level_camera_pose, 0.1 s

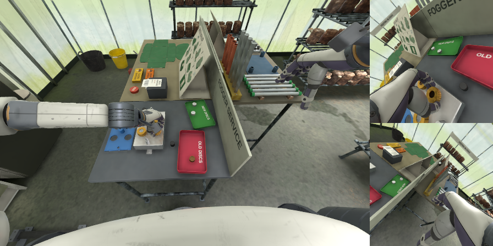R 307 242 307, 0 100 0, -10 0 99, 96, tips 15 -12 123, 21 106 124, 4 106 125, -13 107 122, -28 104 102. L -127 485 341, 0 100 0, -41 0 -91, 39, tips 15 -19 124, 24 -72 125, 6 -74 127, -10 -43 56, -22 -41 51. Base. Head -6 52. Camera 554, 0 79 61, 100 0 0
R577561327500600500490500599096t500500500i500500500m500500500r500500500l500500500 L468621335500600500459500409039t500500500i500500500m500500500r500500500l500500500 B500500500 E500500

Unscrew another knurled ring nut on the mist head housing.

L468622335500600500432500427050t499505500i499494500m500494499r500501504l500502504
